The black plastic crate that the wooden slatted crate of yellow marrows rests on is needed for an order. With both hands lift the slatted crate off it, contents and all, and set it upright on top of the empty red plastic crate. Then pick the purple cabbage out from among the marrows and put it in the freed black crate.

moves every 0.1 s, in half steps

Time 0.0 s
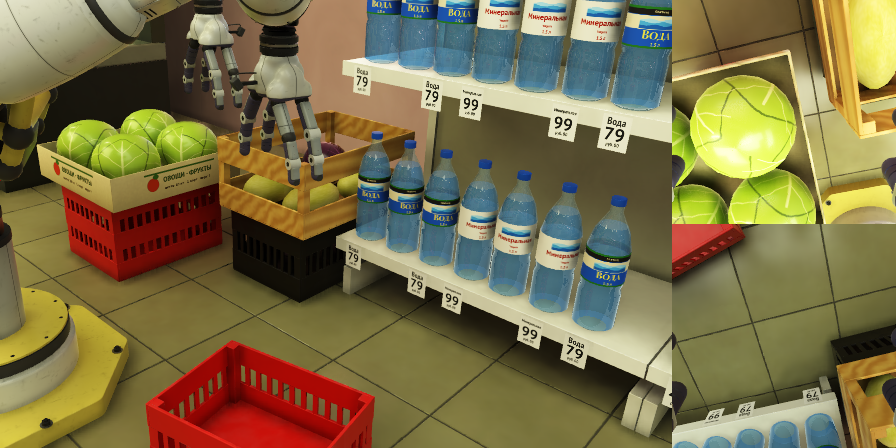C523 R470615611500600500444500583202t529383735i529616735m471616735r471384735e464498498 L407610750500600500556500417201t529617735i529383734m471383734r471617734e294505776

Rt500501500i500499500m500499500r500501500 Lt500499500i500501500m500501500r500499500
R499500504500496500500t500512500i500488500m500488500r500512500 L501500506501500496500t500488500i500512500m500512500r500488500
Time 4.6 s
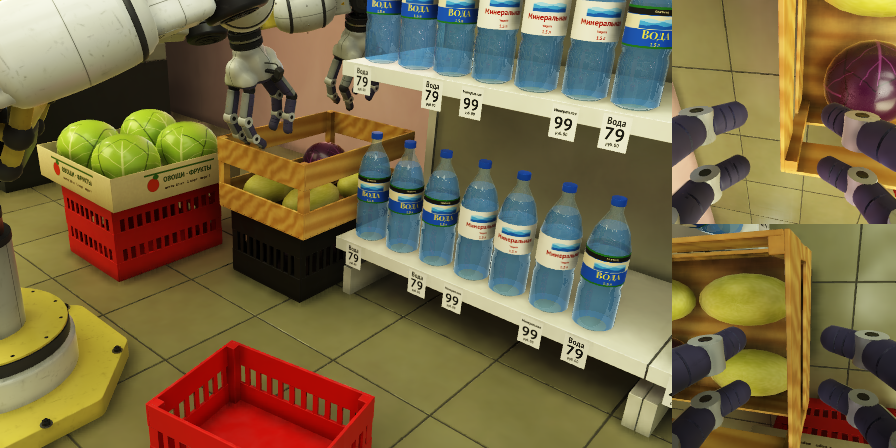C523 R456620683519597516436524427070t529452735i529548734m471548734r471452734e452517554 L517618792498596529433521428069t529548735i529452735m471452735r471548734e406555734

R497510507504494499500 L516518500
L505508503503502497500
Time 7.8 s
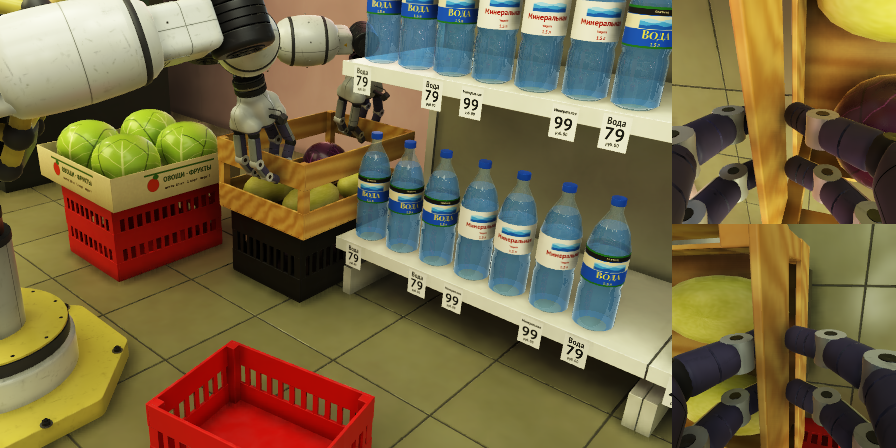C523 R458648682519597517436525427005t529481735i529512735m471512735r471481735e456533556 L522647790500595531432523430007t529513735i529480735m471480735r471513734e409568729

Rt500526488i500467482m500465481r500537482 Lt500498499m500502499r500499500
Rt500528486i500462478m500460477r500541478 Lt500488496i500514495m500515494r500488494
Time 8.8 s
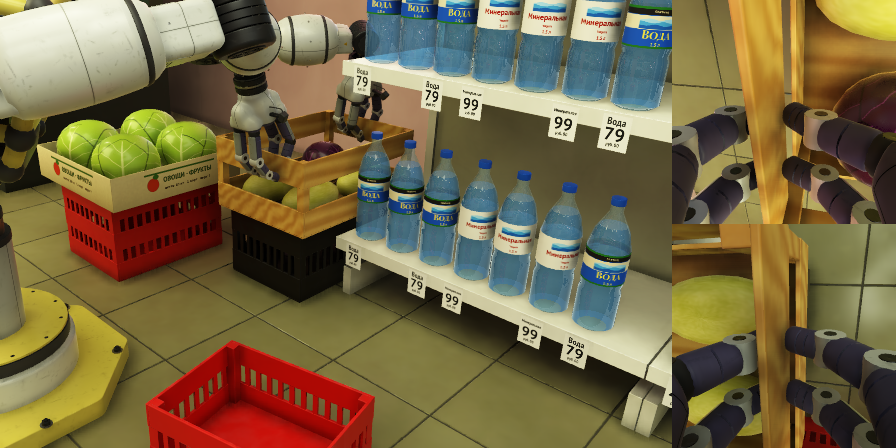C523 R458647682517597516436523427002t529484734i529511734m471512734r471484734e456533556 L521647791499595530432521430001t530510734i529483734m471483734r471510733e408568731

R478434513e492474502 L482430510e473490535
R476426510e496480499 L481424506
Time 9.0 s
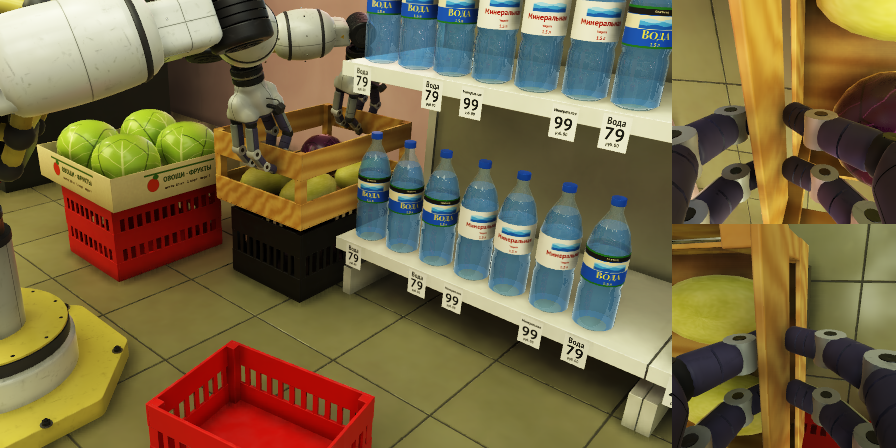C523 R456640684518597516436524427002t529484734i529511734m471511734r471484735e455531557 L518640793500595530432522430001t530510734i529483734m471483734r471510733e406567734

R479442509e500494498 L483444506
R487462505 L492462502
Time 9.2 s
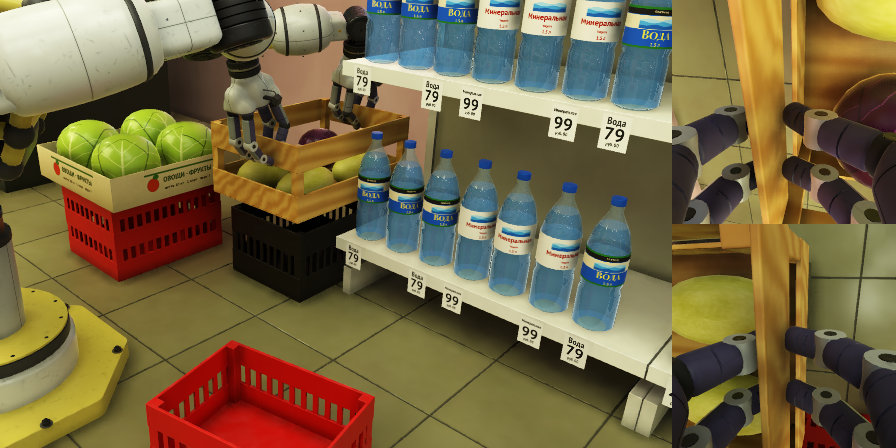C523 R454636685518597516436524427002t529484734i529511734m471511734r471484735e454530557 L516636793500595530432522430001t530510734i529483734m471483734r471510733e403566737

hold
hold
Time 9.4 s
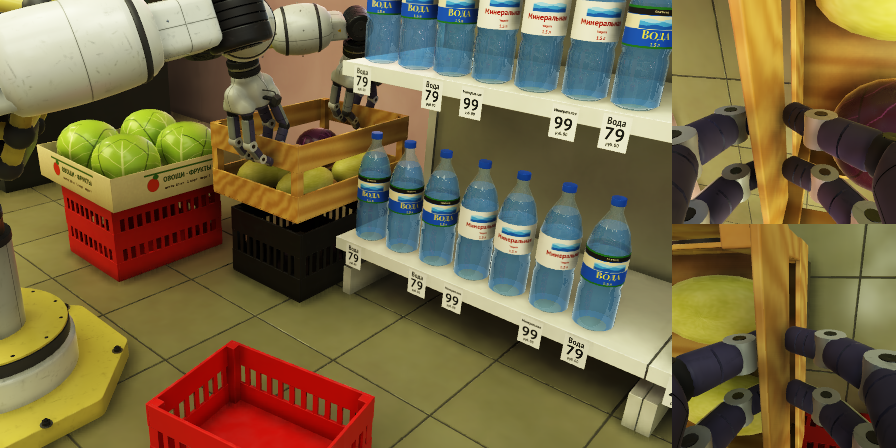C523 R454637685518597515436523427002t529484734i529511734m471511734r471484735e454531557 L516637793499596529432521430001t530510734i529483734m471483734r471510733e403566737

hold
hold
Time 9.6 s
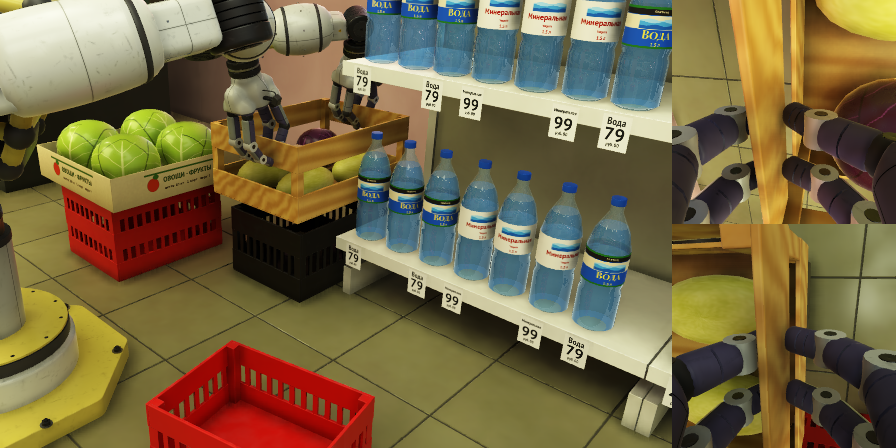C523 R454637685518597516436524427002t529484734i529511734m471511734r471484735e454531557 L517637793500596529432521430001t530510734i529483734m471483734r471510733e403566737

L499476496
R495482495503500497500 L496482493504500499500
